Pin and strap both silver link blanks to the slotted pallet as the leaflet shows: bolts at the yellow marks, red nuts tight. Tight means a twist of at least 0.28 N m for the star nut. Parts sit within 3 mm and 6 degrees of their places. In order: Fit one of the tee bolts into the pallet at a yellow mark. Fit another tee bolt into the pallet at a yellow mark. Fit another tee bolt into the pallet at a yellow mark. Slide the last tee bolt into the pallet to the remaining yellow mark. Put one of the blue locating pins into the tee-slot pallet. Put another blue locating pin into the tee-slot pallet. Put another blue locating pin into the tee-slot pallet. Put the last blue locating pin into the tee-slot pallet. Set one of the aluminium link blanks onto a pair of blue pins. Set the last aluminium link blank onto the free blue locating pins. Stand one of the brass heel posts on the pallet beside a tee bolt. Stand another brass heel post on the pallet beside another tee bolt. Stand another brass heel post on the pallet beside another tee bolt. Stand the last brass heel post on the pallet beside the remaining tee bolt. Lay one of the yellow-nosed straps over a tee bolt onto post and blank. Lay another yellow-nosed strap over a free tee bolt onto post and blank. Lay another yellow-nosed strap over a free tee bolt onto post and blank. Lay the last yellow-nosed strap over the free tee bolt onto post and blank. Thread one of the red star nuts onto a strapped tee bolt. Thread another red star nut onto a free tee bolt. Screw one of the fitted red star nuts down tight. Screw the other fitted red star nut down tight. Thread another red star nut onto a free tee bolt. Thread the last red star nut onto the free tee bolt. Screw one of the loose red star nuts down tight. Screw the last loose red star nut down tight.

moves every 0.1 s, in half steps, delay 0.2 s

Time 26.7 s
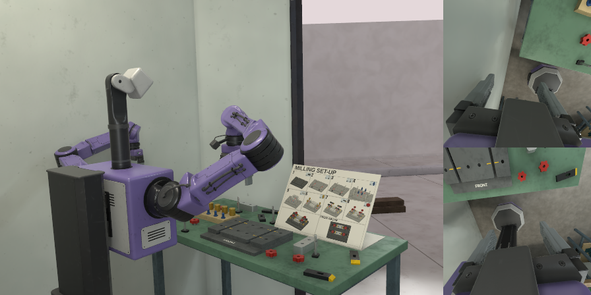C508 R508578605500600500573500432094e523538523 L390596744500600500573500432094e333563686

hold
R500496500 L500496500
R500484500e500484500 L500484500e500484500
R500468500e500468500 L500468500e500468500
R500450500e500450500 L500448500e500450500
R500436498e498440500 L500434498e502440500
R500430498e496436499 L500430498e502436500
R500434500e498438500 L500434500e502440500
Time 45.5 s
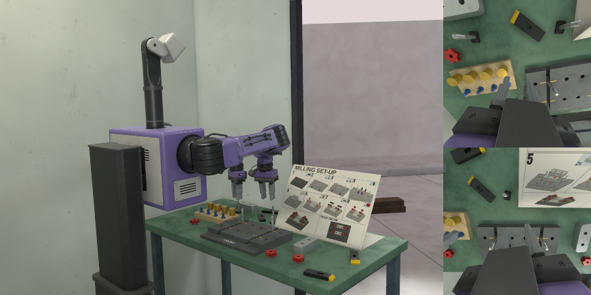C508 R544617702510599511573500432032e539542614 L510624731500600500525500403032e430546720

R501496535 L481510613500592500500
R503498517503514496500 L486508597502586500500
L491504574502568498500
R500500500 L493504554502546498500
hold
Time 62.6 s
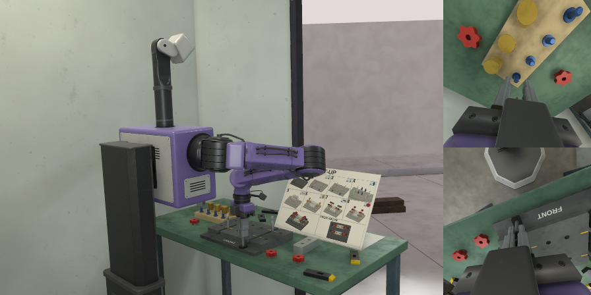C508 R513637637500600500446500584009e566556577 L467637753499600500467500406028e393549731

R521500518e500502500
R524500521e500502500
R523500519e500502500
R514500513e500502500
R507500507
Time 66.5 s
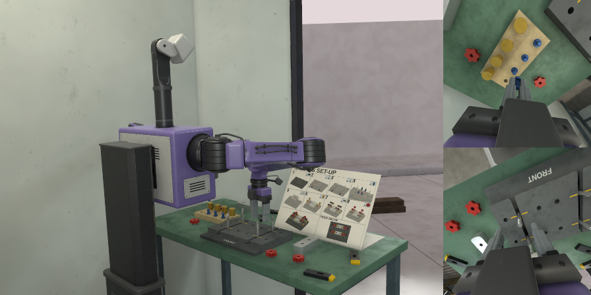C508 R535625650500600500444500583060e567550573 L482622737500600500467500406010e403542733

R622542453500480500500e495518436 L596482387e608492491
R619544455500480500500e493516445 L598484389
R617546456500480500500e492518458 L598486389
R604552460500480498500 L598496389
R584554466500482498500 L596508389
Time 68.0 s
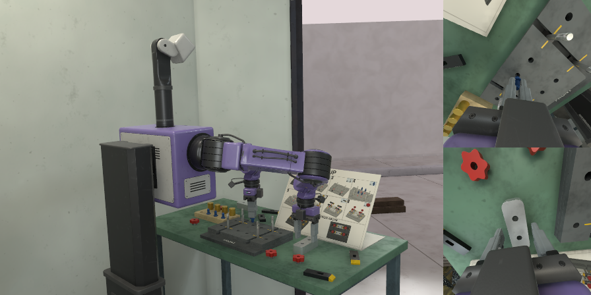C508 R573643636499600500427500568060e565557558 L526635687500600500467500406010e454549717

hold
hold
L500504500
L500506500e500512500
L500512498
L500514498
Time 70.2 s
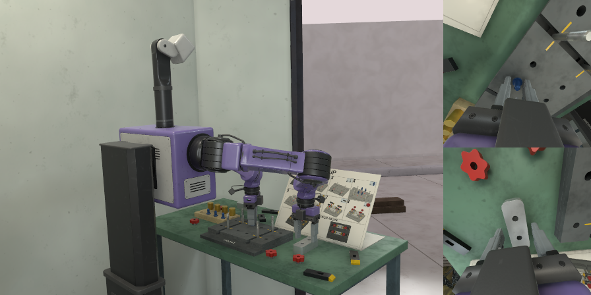C508 R573643636499600500427500568060e565557558 L526642687500600500466500406027e455553717

L498458500
L494430507e485460515
L485416515e471456523
L467414542e448452536
L446424565e430456545
L427448587e410468551
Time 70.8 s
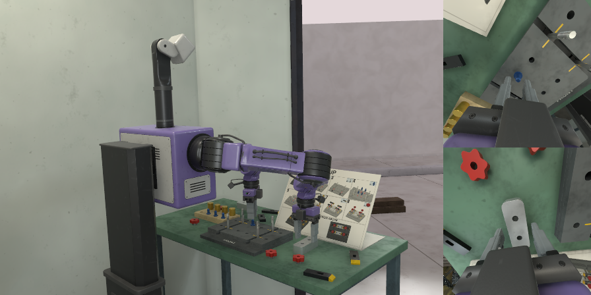C508 R573643636499600500427500568060e565557558 L525631689500600500466500406027e451546720

L417470599e398482551
L410492604e393494546
L409508606e392506539
L412524603e400516531
L417538597
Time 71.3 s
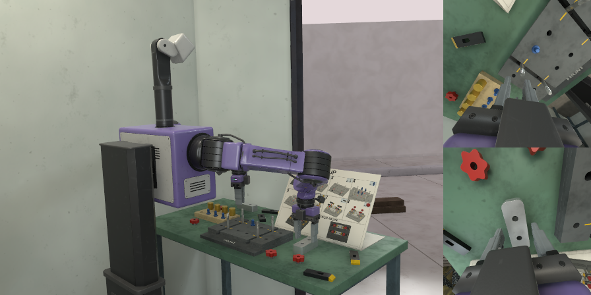C508 R573643636499600500427500568060e565557558 L510623706500600500466500406027e431542730

L430554582
L447564563
L468562538
L484552519
L494532507
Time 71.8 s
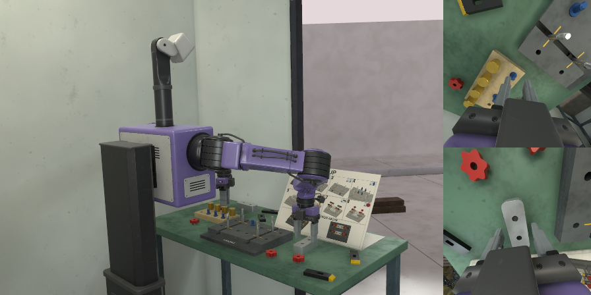C508 R573643636499600500427500568060e565557558 L495632723500600500466500406027e417546733

L498518502
hold
hold
hold
L500516498
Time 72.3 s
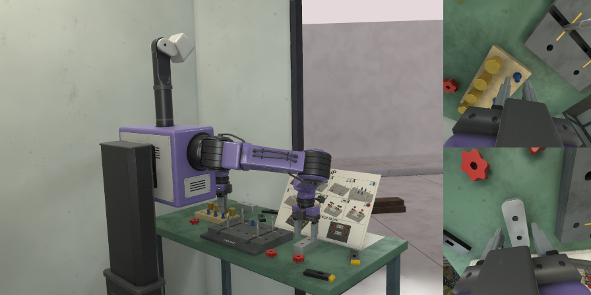C508 R573643636499600500427500568060e565557558 L494638725500600500466500406027e418548733

L500532498e504520499
L500540498
L500536500
L500524500
hold
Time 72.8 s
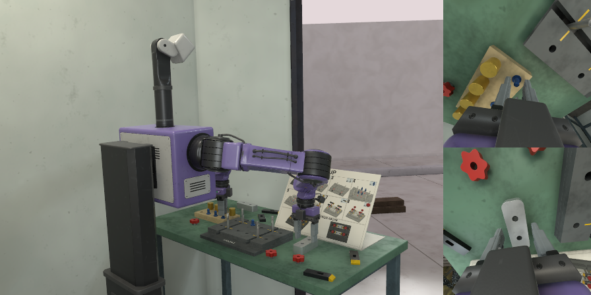C508 R573643636499600500427500568060e565557558 L494643725500600500466500406027e419551732

hold
hold
L500500500500500500472
hold
hold
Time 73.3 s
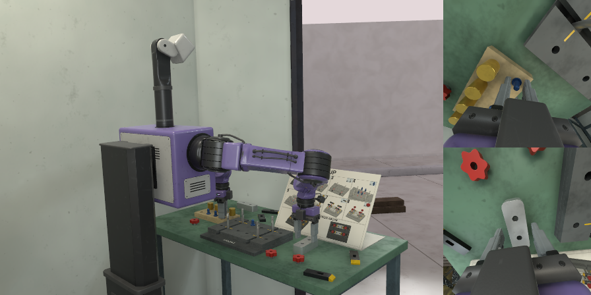C508 R573643636499600500427500568060e565557558 L494644725500600500466500406027e419552732

hold
L500496500
L500480500
L500456498
L502432488e485470503
L508416473e489466504
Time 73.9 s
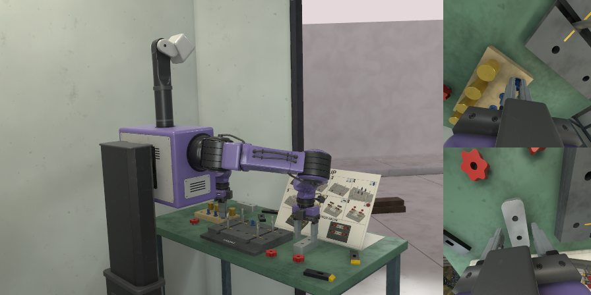C508 R573643636499600500427500568060e565557558 L494643725500600500466500406010e419550732

L517418438
L527430407500500500500
L535452378
L537468367e571478484
L538482361e582486478
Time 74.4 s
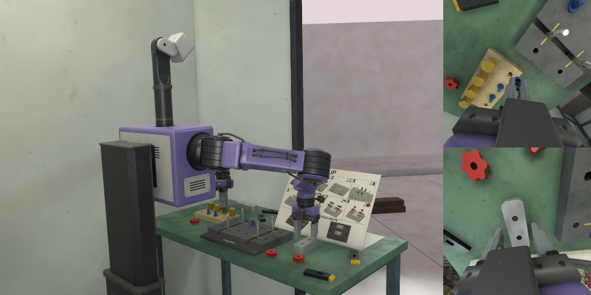C508 R573643636500600500427500568060e565556559 L497628715500600500466500406010e421543732

L538488361e589494471
L538500361e595494464
L538514365e599502457
L532536382e591518455
L527552407e573532462
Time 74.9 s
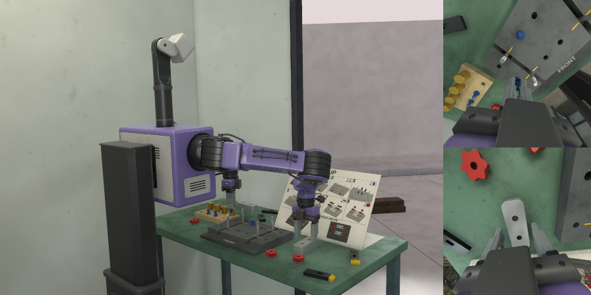C508 R573643636499600500427500568060e565557558 L505625687500600501466501406010e440541726

Re500500500 L516560442
L508554471
L502538490
hold
L500506500
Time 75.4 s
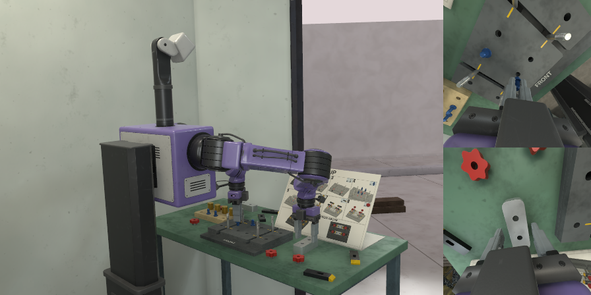C508 R573643636499600500427500568060e565557558 L509635672500600500466500406010e450547721

hold
hold
hold
L500502502
L500504500
L500508500
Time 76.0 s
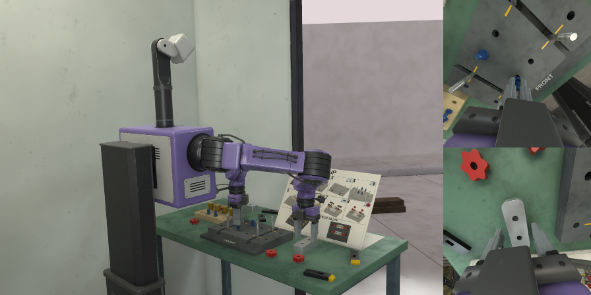C508 R573643636499600500427500568060e565557558 L509637672500600500466500406010e450548721

L500512500
L500516500
L500516500
L498512500
hold
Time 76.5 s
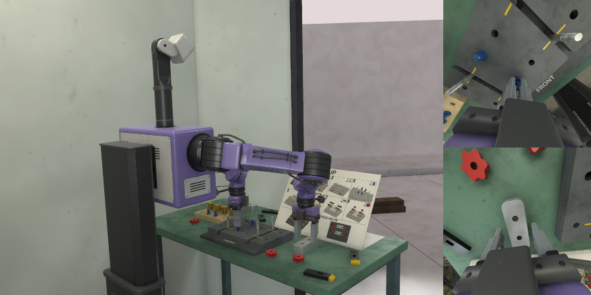C508 R573643636499600500427500568060e565557558 L510639672500600500466500406010e451549720

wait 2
L500500500
hold
L500504500
L500510500
L500514500
L500512500
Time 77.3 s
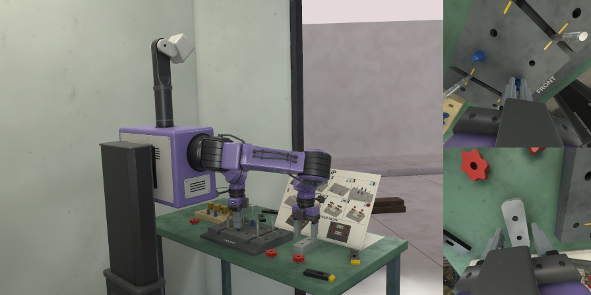C508 R573643636499600500427500568060e565557558 L509640672500600500466500406010e451550720

L500508500500500500517
hold
hold
hold
L500488500
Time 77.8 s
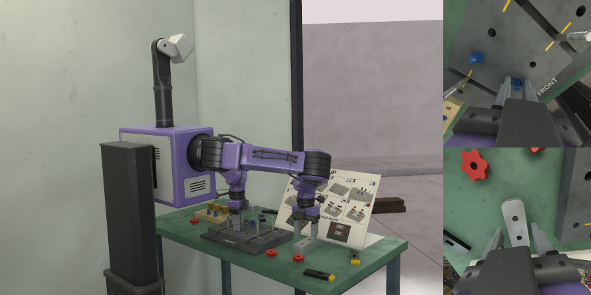C508 R573643636499600500427500568060e565557558 L509642672500600500466500406027e451551720

L500468500
L496440507
L492418519e472452519
L483412543e451450529
L470422576e427460540
L461444604e405470546
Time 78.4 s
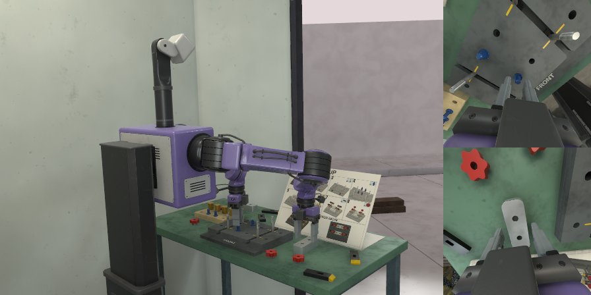C508 R573643636499600500427500568060e565557558 L509633673500600500466500406027e447544722

L450466625e393484546
L447486632e392498539
L446498636e396506532
L446506634e401510525
L448510636e407514518
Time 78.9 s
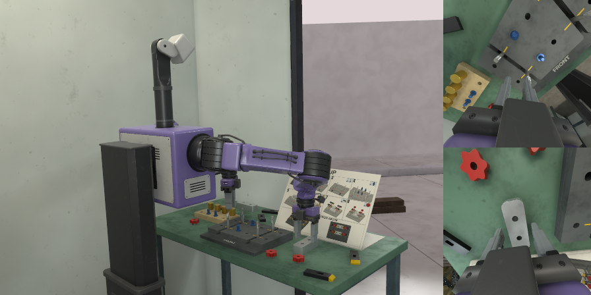C508 R573643636499600500427500568060e565557558 L501623695501600500466500406027e427540731

L448516634e416514512
L448524634e425518507
L453536621e438520504
L459550604e459526502
L471558574e479528502
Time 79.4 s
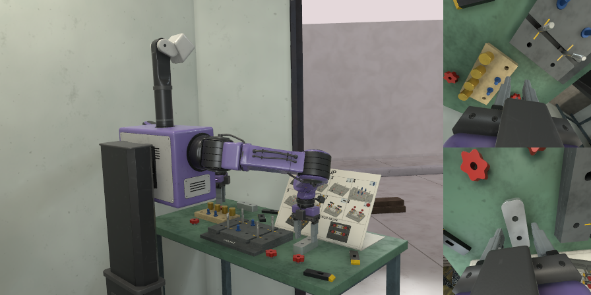C508 R573643636499600500427500568060e565557558 L490626722500600500466500406027e410544733

L483556543
L492544519
L497526505
L500512500
hold
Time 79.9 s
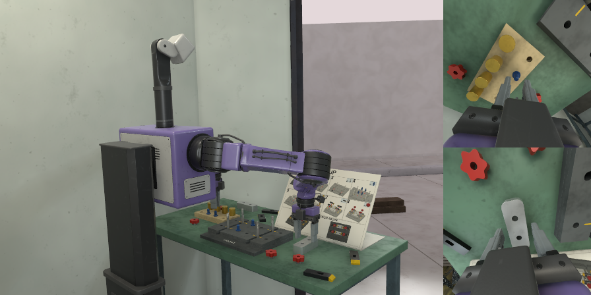C508 R573643636499600500427500568060e565557558 L485637734500600500466500406027e408548733

hold
hold
L500516500
L500530502
L500538502
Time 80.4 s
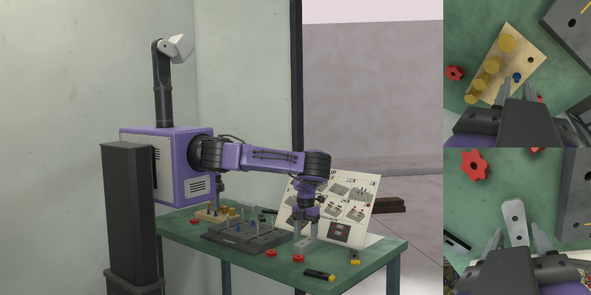C508 R573643636499600500427500568060e565557558 L485638734500600500466500406027e408548733

L500534500
L500522500
L500514500
hold
hold
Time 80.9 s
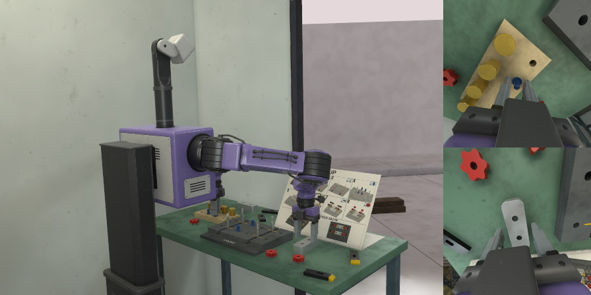C508 R573643636499600500427500568060e565557558 L485644734500600500466500406027e410551733

hold
L500500500500500500472
hold
hold
hold
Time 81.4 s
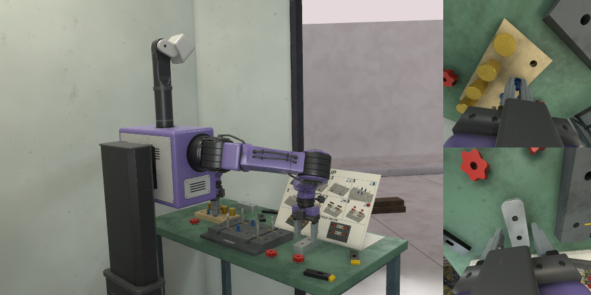C508 R573643636499600500427500568060e565557558 L485644734500600500466500406010e410551733

L500496500
L500478500
L500458498e484484501
L504436489e484478501
L512426472e491476502
L526432440
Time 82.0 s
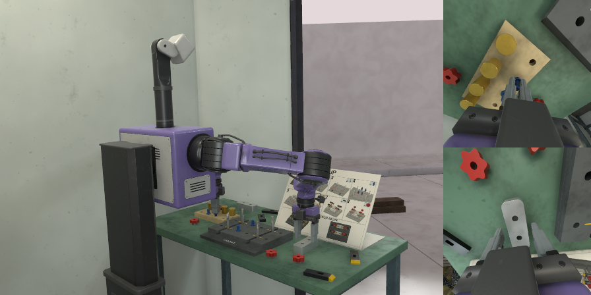C508 R573643636499600500427500568060e565557558 L485639734500600500466500406010e409549733

L541450408
L552468386
L558482375e577488493
L558490373e584492488
L559494371e589496483
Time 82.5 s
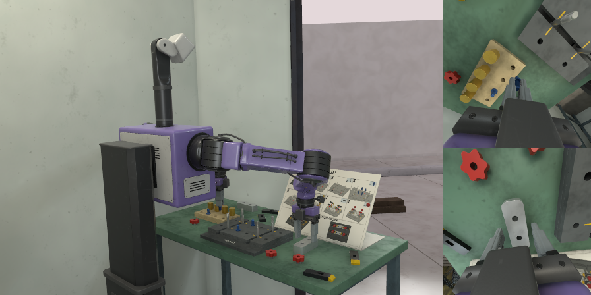C508 R573643636499600500427500568060e565557558 L493629717500600501466500406010e416544733

L557496371e595492476
L557494371e598492469
L557494369e602496461
L559494371e603500454
L559498371e603500445
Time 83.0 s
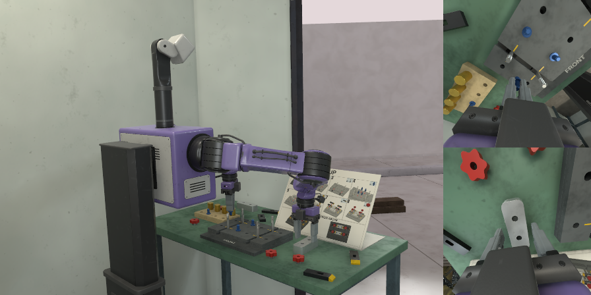C508 R573643636499600500427500568060e565557558 L505628691500600501466500406010e436543728

L558506375e600506439
L549520388e590516437
L541532406e572526445
L527542438
L515542466
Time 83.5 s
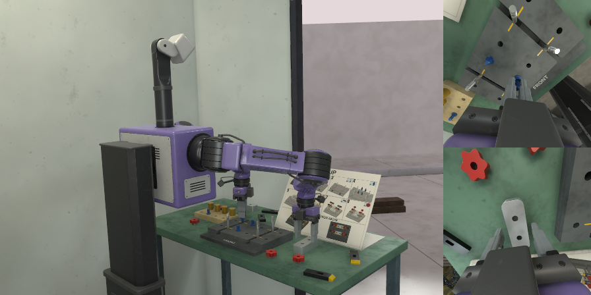C508 R573643636499600500427500568060e565557558 L516630667499600501466500406010e456544716

L504532489
L500520498
hold
hold
hold
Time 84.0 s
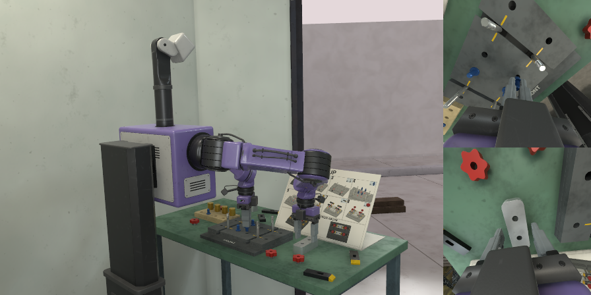C508 R573643636499600500427500568060e565557558 L518636663500600500466500406010e460548713

hold
L500502500
L498506500
L498510500
L498514500
L500516500
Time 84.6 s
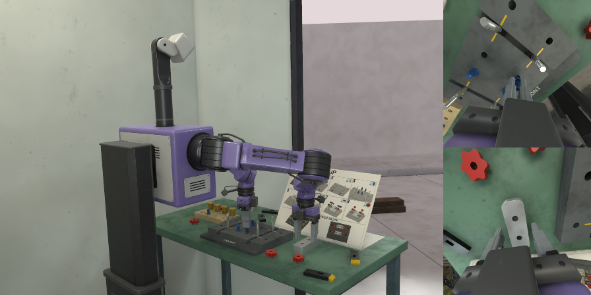C508 R573643636499600500427500568060e565557558 L518637663500600500466500406010e460549713

L500518500
L500514500
hold
hold
hold
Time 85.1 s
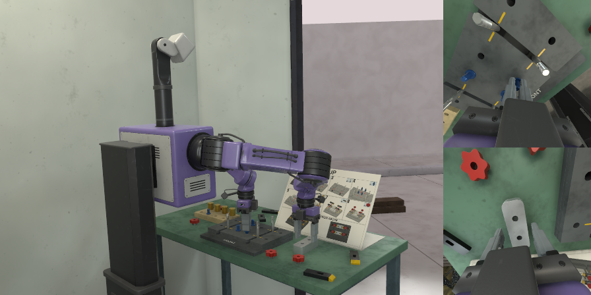C508 R573643636499600500427500568060e565557558 L518640663500600500466500406010e460550712

L500506500
L500512500
L500514500e498514502
L500510500500500500517
hold
hold
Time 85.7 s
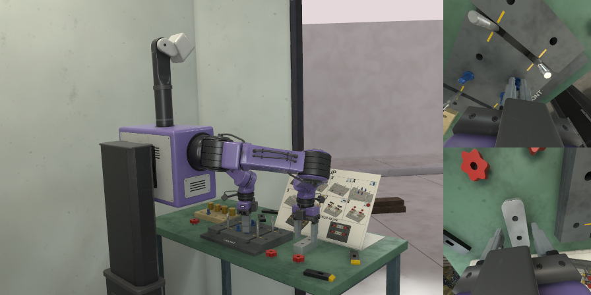C508 R573643636499600500427500568060e565557558 L518642663500600500466500406027e460552712

hold
L500498500
L500480500
L498458502
L493430513
L483416531e467450530
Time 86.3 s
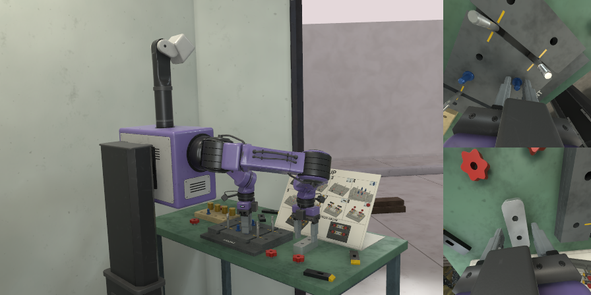C508 R573643636499600500427500568060e565557558 L518640663500600500466500406027e460550712

L469422561e439452551
L453438590e418464561
L442464615e401474566
L436480626e394488562
L433494627e387496557
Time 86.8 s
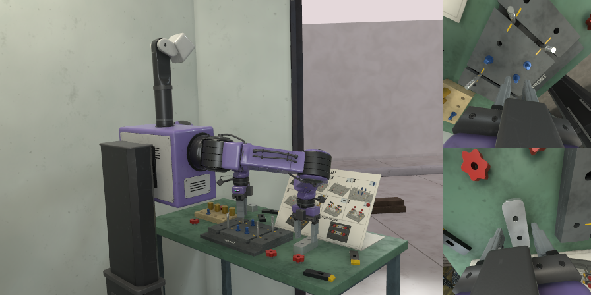C508 R573643636499600500427500568060e565557558 L512626675501600500466500406027e448542722

L433500627e386502548
L433506627e386506540
L433506629e390508531
L433508629e391506523
L433506629e395506515
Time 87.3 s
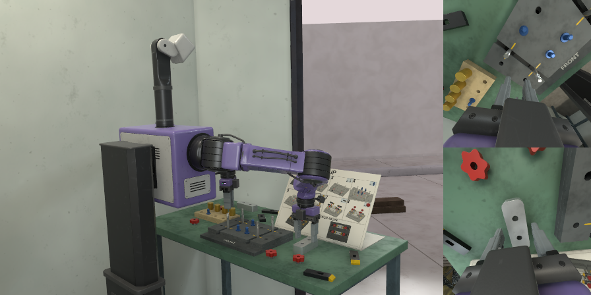C508 R573643636499600500427500568060e565557558 L499625700500600500466500406027e425542731

L433506627e404510509
L433506627e409512504
L434512625
L435520621
L443534609
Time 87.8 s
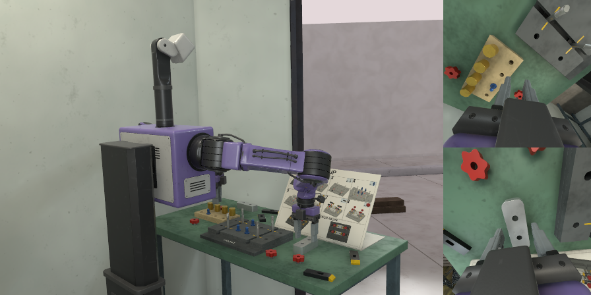C508 R573643636499600500427500568060e565557558 L485627726500600500466500406027e406544733

L454548589500498500500
L470552557
L483548531
L495532513e502518500
hold
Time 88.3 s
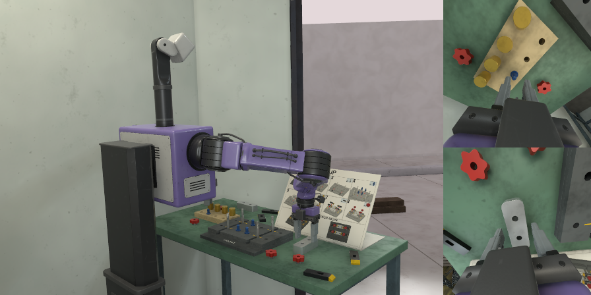C508 R573643636499600500427500568060e565557558 L476635743500600499467499406027e399547732

L500506500
hold
L500500500
hold
hold
L502516500
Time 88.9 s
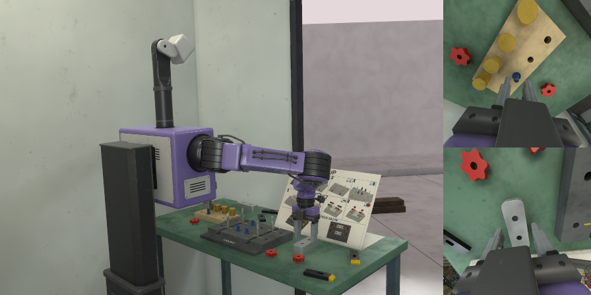C508 R573643636499600500427500568060e565557558 L476638743500600500467500406027e400549732

L502530500
L502538500
L500534500
L500522502
L500512500
hold
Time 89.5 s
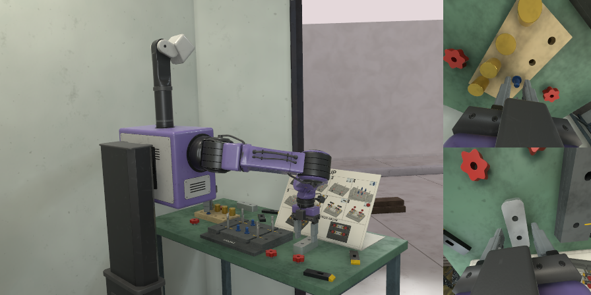C508 R573643636499600500427500568060e565557558 L476643744500600500467500406027e402551733

hold
hold
L500500500500500500472
hold
hold
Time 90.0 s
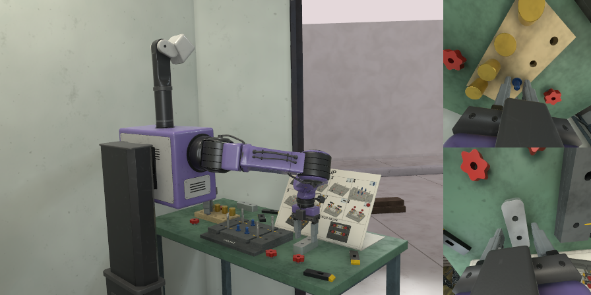C508 R573643636499600500427500568060e565557558 L476644744500600500467500406011e402551733

hold
L500488500
L498468500
L503440495
L511416484
L530406465e502470500
L553412441e528468502
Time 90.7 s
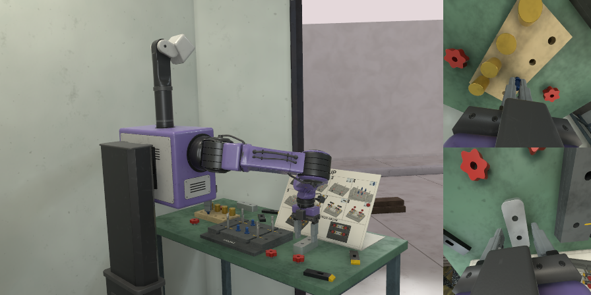C508 R573643636499600500427500568060e565557558 L477637743500600500467500406010e400548732

L574428417e556476503
L587446403
L593464394
L595476393e604484492
L596484391e609486485
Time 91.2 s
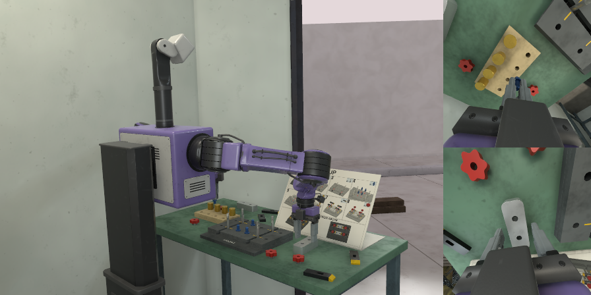C508 R573643636499600500427500568060e565557558 L488623730500600500467500406010e411542733

L596488391e613490478
L596490391e614492470
L596490389e614492462
L596494389e613498454
L596500389e613506445
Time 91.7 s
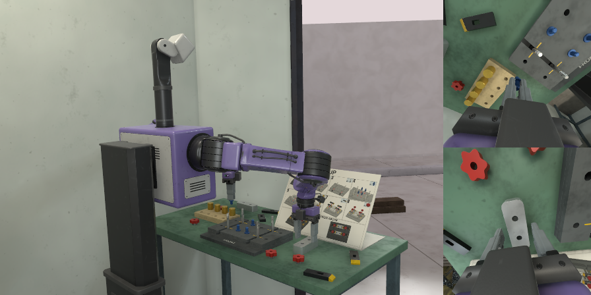C508 R573643636500600500427500568060e565557558 L508620708499600500467500406010e434540729

L594512390e608514438
L593528394e606524430
L580548408500500498500e594540431
L564568427
L542576453
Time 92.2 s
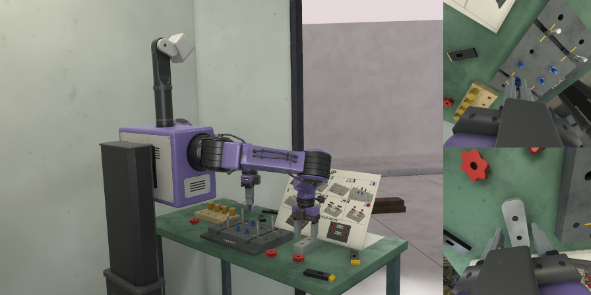C508 R573643636499600500427500568060e565557558 L527622686499600500467499406010e456542716

L523572476
L510552492
L502530498
hold
hold
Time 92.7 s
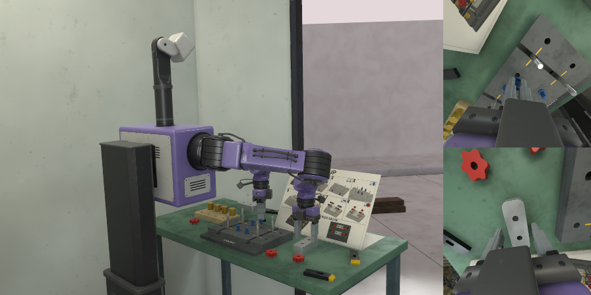C508 R573643636499600500427500568060e565556559 L535635678500600500467500406010e463550709

hold
L498506502
L498512502
L498516500
L498516500
L498516500
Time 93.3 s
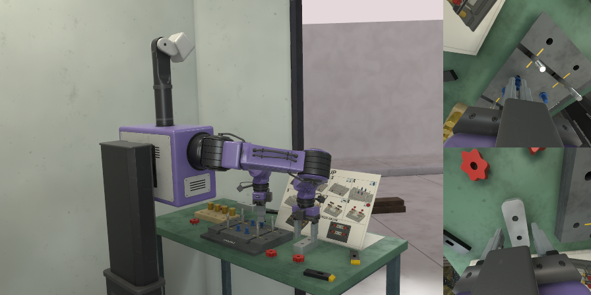C508 R573643636499600500427500568060e565556559 L535637678500600500467500406010e463551709

L500518502e498516500
L500514502
hold
hold
hold
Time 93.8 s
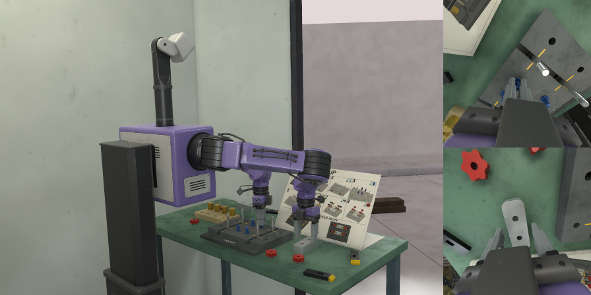C508 R573643636499600500427500568060e565556558 L534641678500600500467500406010e463553709

R498518502 L500506502
R498534502 L500512502
R496542501 L500514502
R498536502 L500512502502500500517
R500524500e499514504
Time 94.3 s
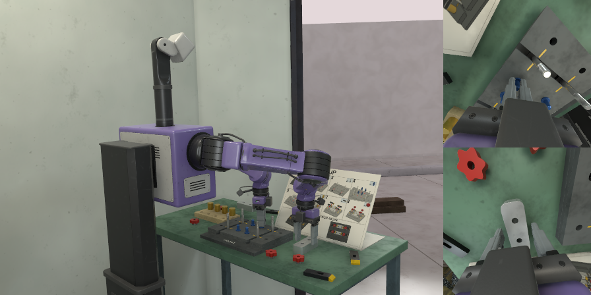C508 R573647636499600500427500568060e565558560 L534642678500600500467500406010e463554709

R500516500500498500460e498512498
R502506500500498500460
R500502500500500500460
R500502500500500498490
R500502500500500498490
